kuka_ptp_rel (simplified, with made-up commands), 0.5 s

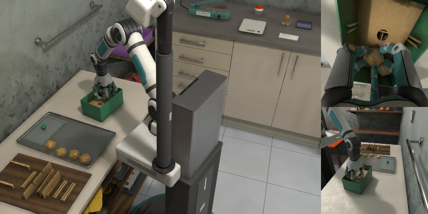R joints 18 40 96 -5 45 24, 591 -191 84, -3 -6 -100, 78 -62 1, 51, tips 0 -33 147, 32 -11 147, 20 27 147, -20 27 147, -32 -11 146. Torso joints 648. Base. Camera -548 920 1223, 45 -65 -62, -82 -57 0

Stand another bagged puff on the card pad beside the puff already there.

PTP_REL {A1 0.04, A2 -1.11, A3 0.08, A4 0.09, A5 1.03, A6 -0.16}
GRIP(51.2)
